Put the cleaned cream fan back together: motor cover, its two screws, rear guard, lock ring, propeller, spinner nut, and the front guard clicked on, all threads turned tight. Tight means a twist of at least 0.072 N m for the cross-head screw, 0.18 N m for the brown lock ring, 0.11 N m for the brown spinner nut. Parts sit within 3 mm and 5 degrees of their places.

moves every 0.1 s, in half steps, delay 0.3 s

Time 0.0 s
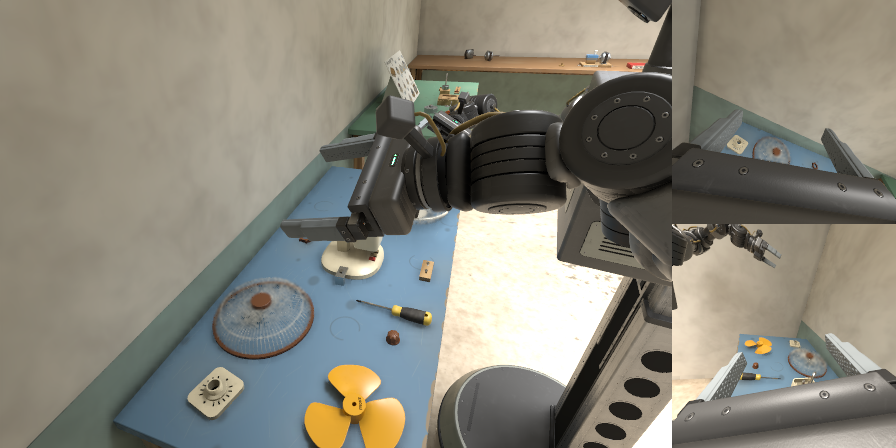C533 R560591481443507418424457549110e647626544 L488550344414529542533467589110e577551265

hold
B505500503
B518500509
B533500517
B545501523
L487506503 B551501526
R494502500 B549501525
B540501520
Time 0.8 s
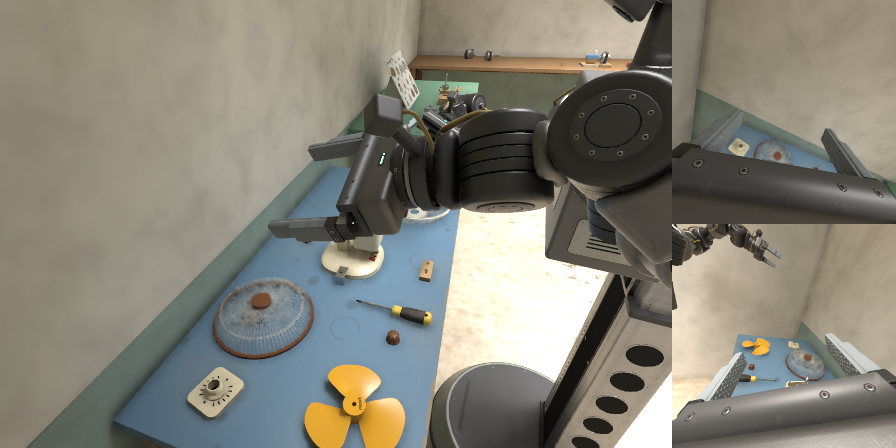C533 R550591482445507417423456547110e637626547 L483549343413529540530467590110e574551267

L509496498 B524500513
hold
hold
R508496501
L500500500
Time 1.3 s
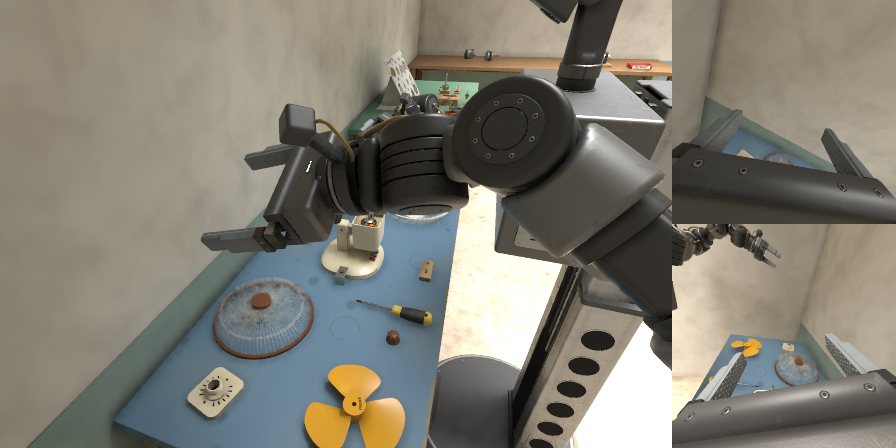C533 R523592484452507413419457541110e605626555 L467551340410530533523467592110e565551271

hold
hold
hold
R504498499
hold
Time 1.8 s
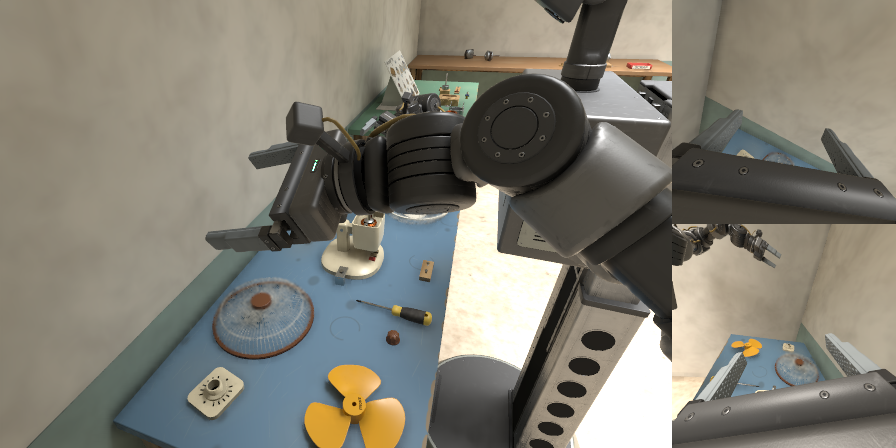C533 R525591484452507413420457541110e605626555 L468550340410529533523467592110e565551271

hold
hold
hold
R500502494500500497500
R498504489503498492500e488488508
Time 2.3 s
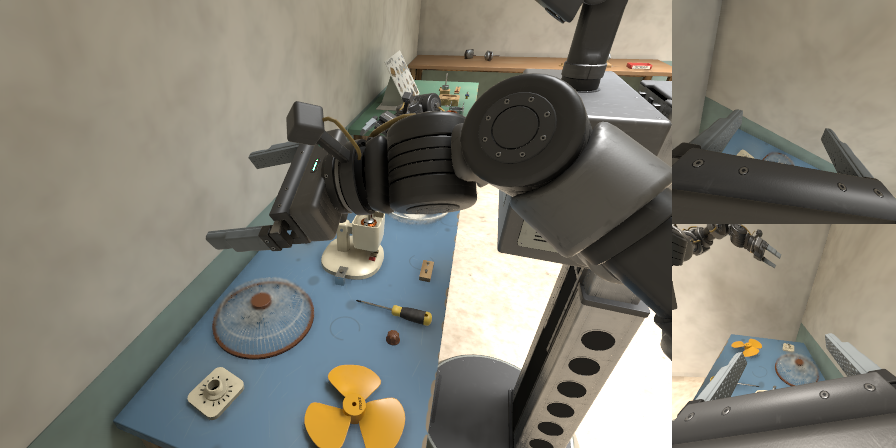C533 R525591484452507413420457541110e605626555 L468550340410529533523467592110e565551271

R494508484504498486500e482478513
R493514480507498481500e479470518
R492520475509500477500e474464519
R493524474511502472500e470456523
R492530475512504468500e467448526
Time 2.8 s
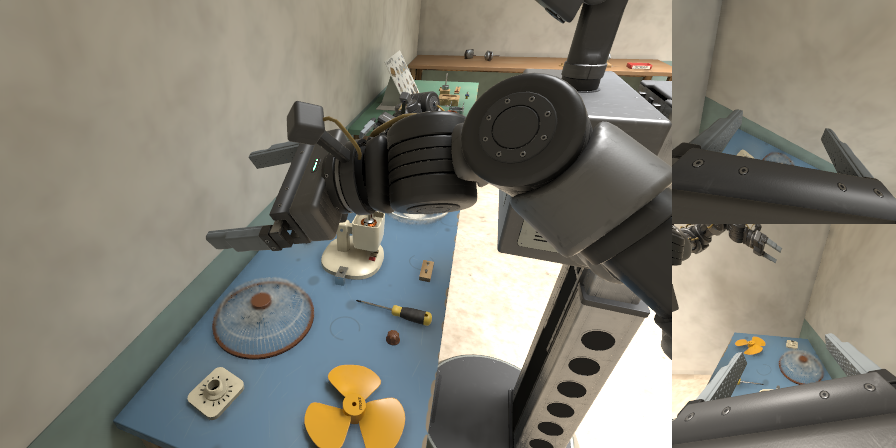C533 R524592482453512412416462539110e603624556 L468550340410529533523467592110e565551271

R493536482515508466500e468438527
R494542490517512462500e468430527
R494548500519518460500e471426528
R495552512521524461500e474420528
R495554528523528462500e481416527
